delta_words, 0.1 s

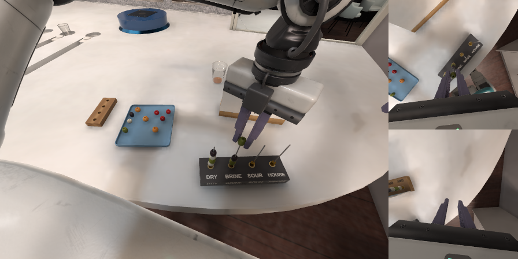R 552 266 287, 0 100 0, 83 0 -55, 30. L 116 276 197, 0 100 0, 76 0 -65, 18. Base. Head 20 51. Camera 443, 0 77 63, 100 0 0

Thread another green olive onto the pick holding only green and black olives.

R right 0 L down 13 tipaway 0 close 6 B500500500
